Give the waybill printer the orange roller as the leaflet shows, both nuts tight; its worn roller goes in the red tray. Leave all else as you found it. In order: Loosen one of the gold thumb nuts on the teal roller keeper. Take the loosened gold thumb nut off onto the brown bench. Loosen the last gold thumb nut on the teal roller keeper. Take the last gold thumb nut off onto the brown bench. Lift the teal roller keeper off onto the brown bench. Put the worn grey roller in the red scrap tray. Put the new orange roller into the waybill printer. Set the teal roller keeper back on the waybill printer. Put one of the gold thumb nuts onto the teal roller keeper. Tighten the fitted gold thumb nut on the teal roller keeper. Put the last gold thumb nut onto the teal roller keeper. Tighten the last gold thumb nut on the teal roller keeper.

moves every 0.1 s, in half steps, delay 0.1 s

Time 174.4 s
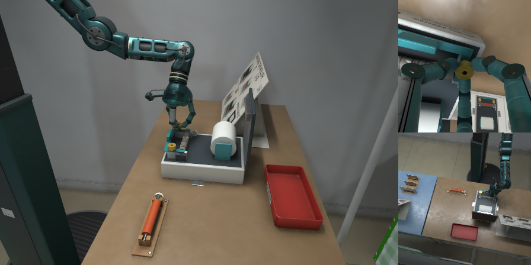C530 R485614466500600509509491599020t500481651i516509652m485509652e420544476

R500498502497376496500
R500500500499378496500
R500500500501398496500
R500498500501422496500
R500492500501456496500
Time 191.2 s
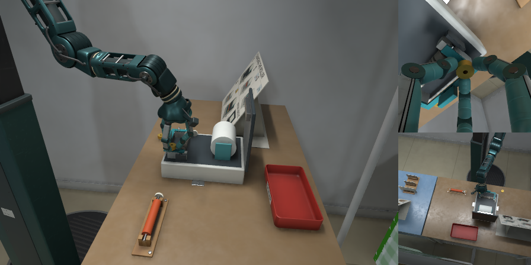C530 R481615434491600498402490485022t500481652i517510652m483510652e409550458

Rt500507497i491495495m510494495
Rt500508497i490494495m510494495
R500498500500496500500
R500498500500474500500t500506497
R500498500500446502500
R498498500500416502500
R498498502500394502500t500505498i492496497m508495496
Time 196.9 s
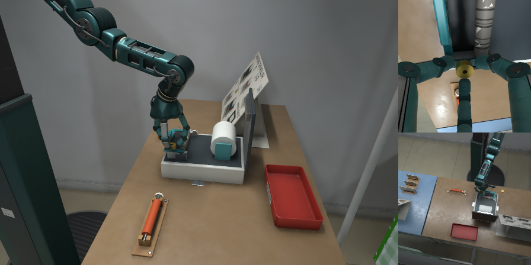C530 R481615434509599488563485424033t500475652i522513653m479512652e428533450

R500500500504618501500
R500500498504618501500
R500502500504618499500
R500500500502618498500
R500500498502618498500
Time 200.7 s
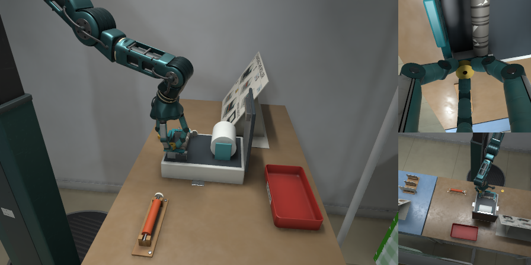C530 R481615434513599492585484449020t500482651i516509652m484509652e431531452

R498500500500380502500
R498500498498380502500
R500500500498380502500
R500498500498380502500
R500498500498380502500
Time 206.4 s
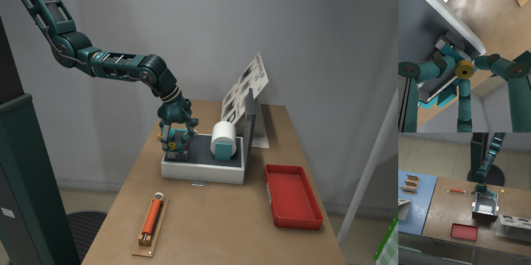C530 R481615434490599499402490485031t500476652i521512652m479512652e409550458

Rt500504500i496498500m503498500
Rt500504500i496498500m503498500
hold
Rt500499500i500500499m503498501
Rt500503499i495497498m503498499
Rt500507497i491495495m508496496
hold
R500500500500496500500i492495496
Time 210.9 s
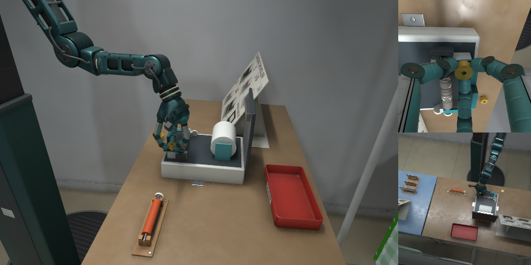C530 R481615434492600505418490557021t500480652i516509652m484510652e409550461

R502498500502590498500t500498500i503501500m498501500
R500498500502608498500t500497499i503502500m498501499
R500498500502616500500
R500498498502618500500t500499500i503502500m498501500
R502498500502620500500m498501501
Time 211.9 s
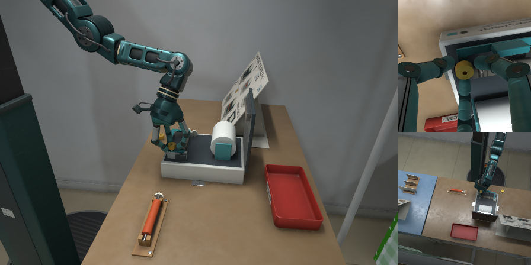C530 R481615434511599508576486564032t500476652i521512652m479512652e427537458

R500498502502618498500
R500498502500618498500
R500500500500618498500
R500498500500618500500
R500500500502618500500
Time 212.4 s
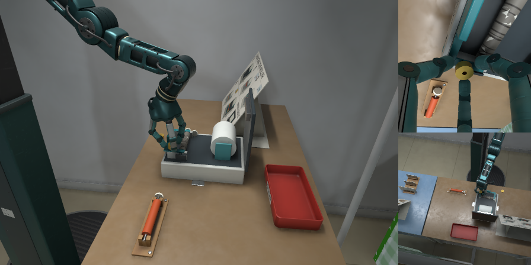C530 R481615434514599492589484457033t500475652i522513652m478513652e430532452

R500500500502618500500
R500500500502618500500
R502500500504618501500
R502500500504618499500
R500500498504618499500
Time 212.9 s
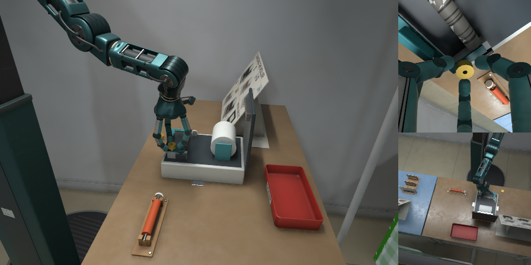C530 R481614434502599486518485403033t500475652i522513652m478513652e425537450

R498502500504618497500
R500500498502618496500
R498500500502618496500
R500500500500614498500
R500504500500598498500
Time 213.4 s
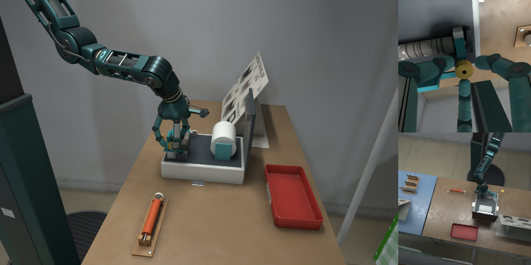C530 R481614434491599494418489444034t500475652i522513652m478513652e411548455

R502502500498574498500
R500502502498542498500
hold
R498502500500502500500
hold
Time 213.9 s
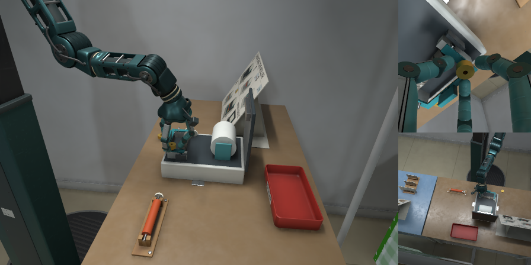C530 R481615434491600498402490485034t500475652i522513652m478513652e409550458

hold
Rt500502500i498499500m502499500
Rt500504500i497498500m503498500
hold
Rt500504500i497498500m504498500
Rt500504500i497498500m504498500
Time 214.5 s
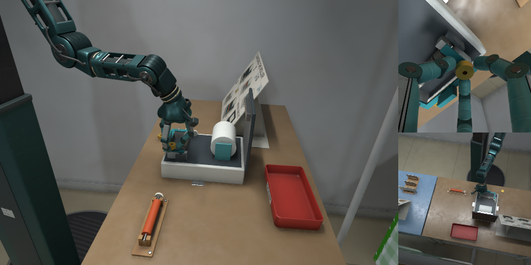C530 R481615434490600498402490485028t500478652i519511652m480511652e409550458

Rt500504500i497498500
Rt500499500i500500501m501500500
Rt500503499i496498498m504497498
Rt500507496i491495495m509495495
Rt500510496i488493494m511493494
R500498500500496500500
R500498500500474500500i490494495
R500498500500444500500
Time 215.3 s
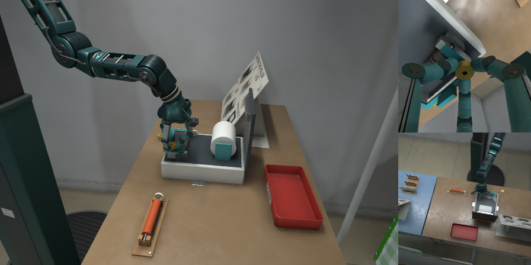C530 R481615434490600498402490483020t500481652i516509652m484509651e409550457

R498498502500412502500t500507497i492495496m508495496
R500498502499390504500t500505498i494496497m506496497
R500498502499378504500t500506497i493496496m507496497
R498498502498376502500t500507497i491495496m508495496
R498498502498374502500t500508496i490494495m509494495
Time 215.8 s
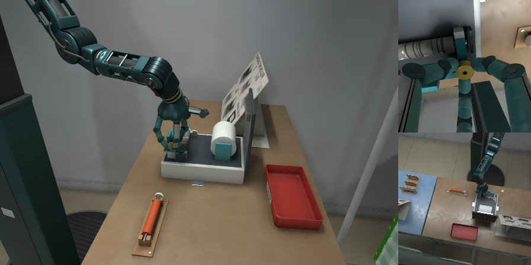C530 R481615434493599490441488420020t500481652i516509652m484509652e415545453

R498498502496376501500
R498498502496376501500m509494495
R498498500498376500500m509494495
R498496500498374500500
R498496500498376500500
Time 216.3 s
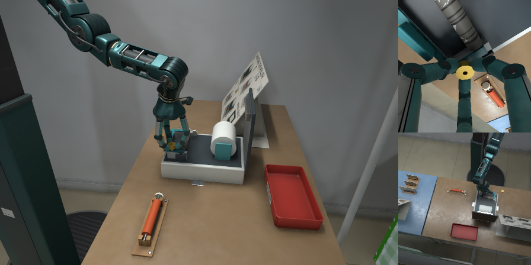C530 R481615434507599486544485412020t500482651i516509652m484509651e427535450

R498496500498376502500
R498496500500376502500
R498496500500374502500
R498496500500376502500
R500496500498376502500
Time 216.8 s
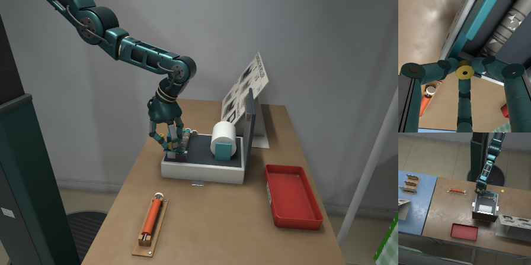C530 R481615434515599500599485499020t500482651i516509652m484509651e431532453

R500496500498376502500
R500498500498376502500
R502500500496374501500
R502502500496374501500
R502502502496376499500
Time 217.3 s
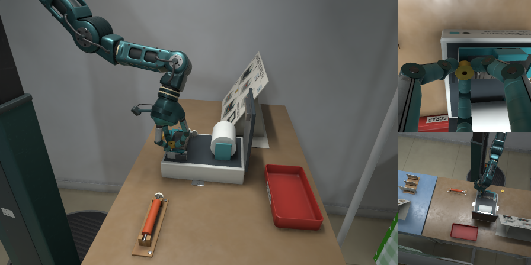C530 R481614434505599512546487588020t500481651i516509652m484509651e424540459

R502500502496376498500
R500498502497378496500
R500498500499396496500
R500498500499422496500i491493495m509494496
R502492500500456498500i491493495m509494496
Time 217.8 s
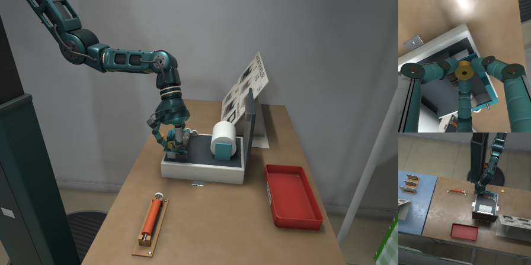C530 R481614434493599507441490580020t500481651i516509652m484509651e411549462

R500484500i491493495m509494496
R500476500i491493495m509493495
R500474502t500507498i493494496m507494497
R500482502t500505498i495495497m505496497
Ri495495497m505495497
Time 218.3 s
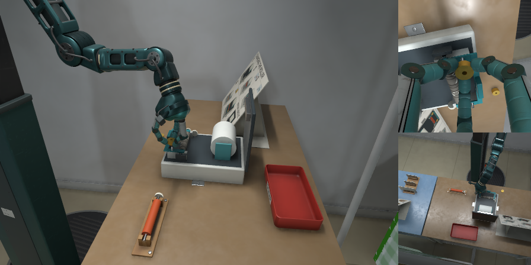C530 R481610434493600506432490572020t500481652i516509652m484509652e410550462

Ri495495497m505495497
Ri495495497m505495498
R496500498i495495497m505495498
R477500487500506498500i495495497m505495497
R455502474500514500500i495495497m505495497
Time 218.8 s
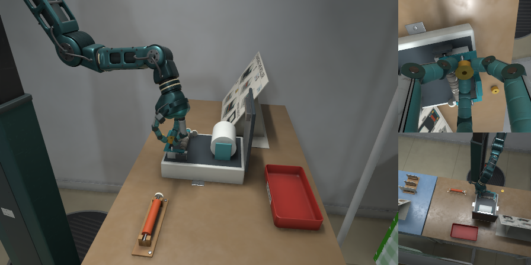C530 R481609434493600507432490572020t500481652i516509652m484509652e410550462

R430510461500522500500i495495497m505495497
R419524454500524500500i495495497m505495497
R423552456500520500500i495495497m505495497
R442576464500514500500i495494497m505495497
R459592477i495494497m504495497
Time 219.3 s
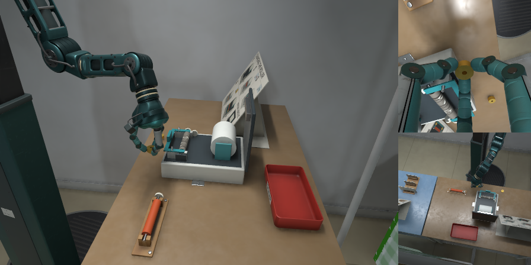C530 R463617424495600508445490583020t500481652i516509652m484509652e396556461

R472592484t500507497i494494496m506494496
R485574492t500508497i493493496m507493496
R494552497i491492494m508492495
R498532498i492492495m508492495
R498520500t500508496i492492495m508492495
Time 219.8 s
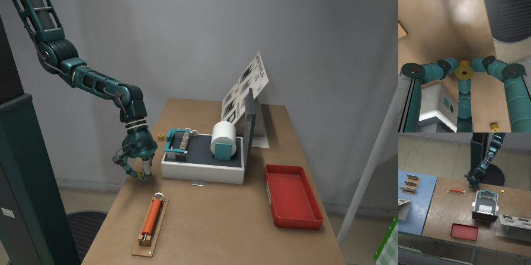C530 R458636421495600508447490584020t500481652i516509651m484509651e397555460

R500510500t500507497i494494497m506494497
Rt500506497i496495498m504495498
Ri496495498m504495498
Ri496495497m504495497
Rt500505498i497496498m503496498
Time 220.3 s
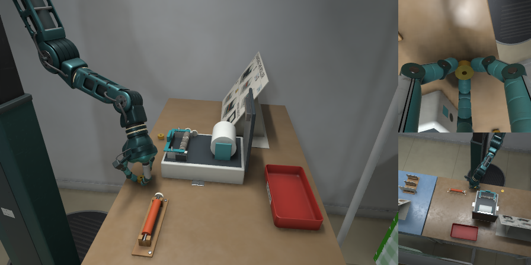C530 R458638421495600508447490584020t500481652i516509651m484509652e397555459

Rt500502499i499499499m501499499
Rt500499500i501500500m499500500
Rt500498500m499501500
Rt500498500i501501500m498501500
Rt500498500i502501500m498501500
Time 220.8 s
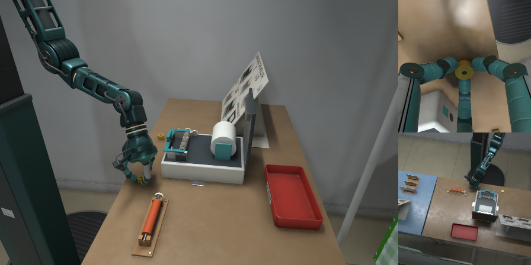C530 R458638421495600508447491584023t500479652i517510652m483510652e397555460

Rt500497500i503502500m498501500
Rt500498500i502501500m498501500
R500496500t500498500i502501500m498501500
R500480500i502501501m498501501
R500458502m498501501
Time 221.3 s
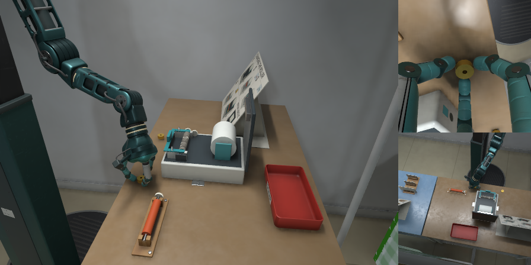C530 R458637421495600508447491584029t500476652i520511652m480511652e397555460

R504430513500502500500t500499501
R513408524498504498500
R522398537496508498500
R528402550494510497500
R542418566494512497500
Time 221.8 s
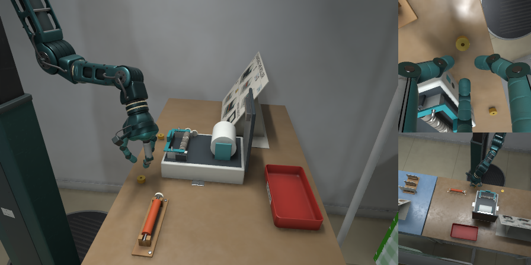C530 R461616426497600506450494586033t500475653i521512652m479512652e393557464

R555438577494512499500
R566460587496510499500
R568480587496510498500
R555504572496508498500
R538520549
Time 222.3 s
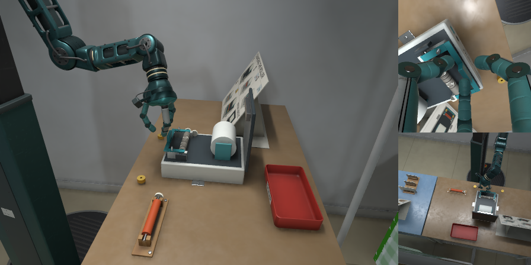C530 R476605446500600501458499591033t500475653i521512652m479512652e404553470

R517518524498502500500
R505506507
hold
hold
R500516500502500500500
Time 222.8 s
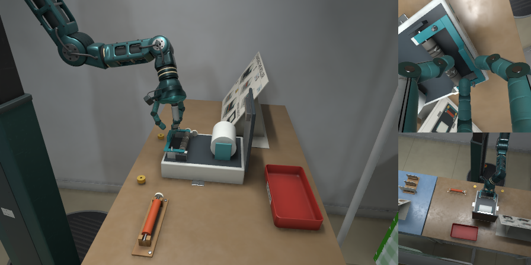C530 R479608451500600499460501592033t500475653i521512652m479512652e406553471

R502532500
R502534500
R502526500
R500520500
R500516502
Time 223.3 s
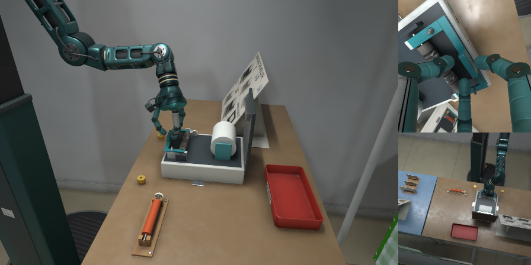C530 R480614451500600500460500592033t500475653i521512652m479512652e407552471

hold
R500504500
hold
hold
Rt500504500i498499500m502499500
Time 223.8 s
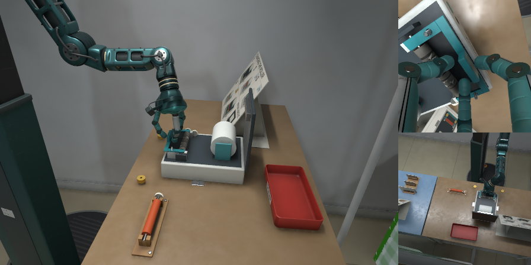C530 R480616451500600500460500592033t500475653i521512652m479512652e407552471

Rt500506500i496497500m504498500
Rt500506500
Rt500506500i495497500m504497500
Rt500506500i495497500m504497500
Rt500506500m504497500
Rt500506500i499500500m505497500
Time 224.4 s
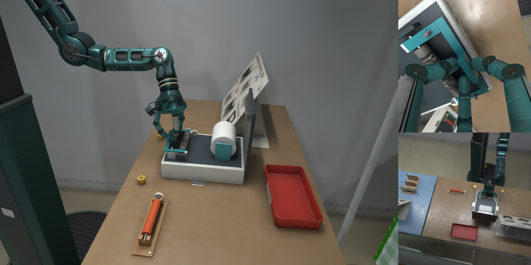C530 R480616451500600500460500592018t500484653i516509653m484509653e407552471

Rm505497500
Rt500501499m505497500
Rt500503498i494497497m503498498
Rt500507496i488493494m507496495
Rt500511495i484491492m511494492
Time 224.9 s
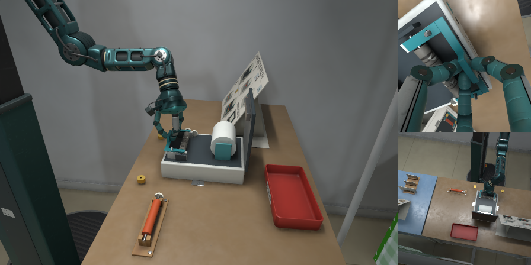C530 R480616451500600500460500592011t500489652i516509653m490506652e407552471

R500498500
R500490500i484491492m508495495
R500480500m507496496
R500472500
R500470500m507497496
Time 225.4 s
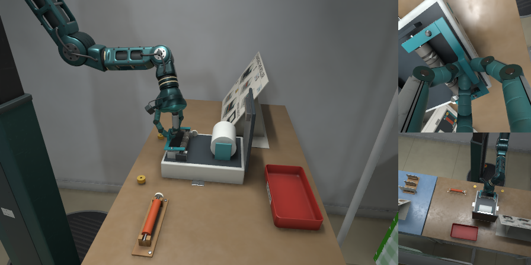C530 R480614451500600500460500592006t500492651i515509653m493504650e407552471

R500478500500502500500
Rm508495495
hold
hold
R475500505500500502500
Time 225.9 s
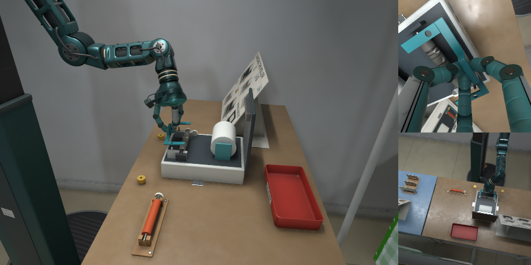C530 R480610451500600500461500592006t500492651i515509653m493504650e407552471

R447500507499498506500
R416504510499498510500
R406512510498500512500
R422546510499500510500
R453578506499500508500
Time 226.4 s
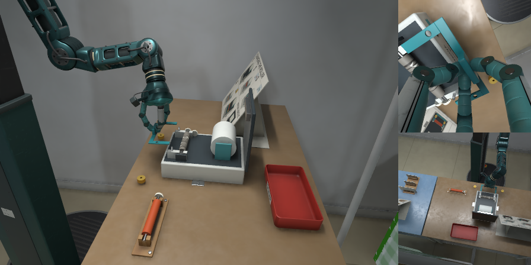C530 R465611452494600499460498592006t500492651i515509653m493504650e395557472

R479598503
R494596501
R500576500
R500554500
R500532500
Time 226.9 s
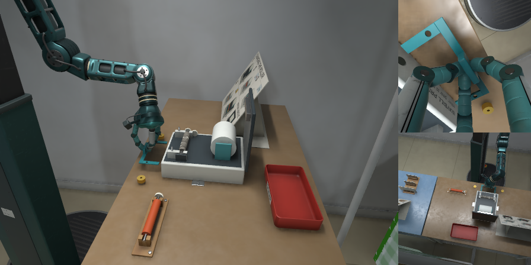C530 R459633453490600499460497592006t500492651i515509653m493504650e394557473

R500520500
R500510500
hold
hold
hold
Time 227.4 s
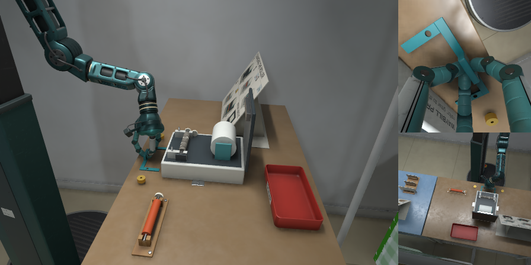C530 R459637453491600499460497592006t500492651i515509653m493504650e395557473

Rt500505497i487492493m506497497
Rt500495500i496498497m496502500
Rt500483501i506503499m486508502
Rt500480502i510506500m483510503
Rt500481501i511506500m482510503
Rt500492500i507504500m491505501
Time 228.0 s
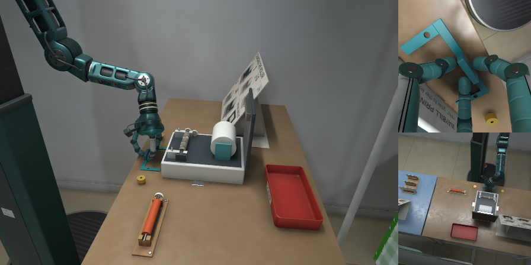C530 R459637453491600499460497592036t500473653i523513652m478513652e395557473

Rt500498500i502501500m497502500
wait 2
R500498500
R500486500
R500466500
R500444500499510492500
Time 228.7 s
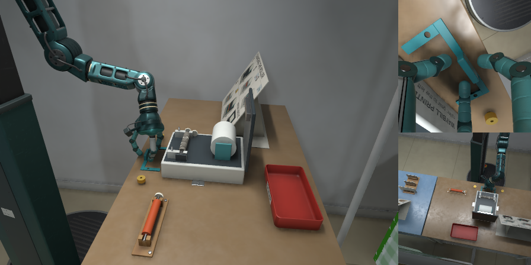C530 R459636453491600499460497592042t500471653i525514652m474515652e394557473

R502426498497526479500
R504426499496544467500
R506438499499556458500
R508448499504564452500
R510454499510566449500
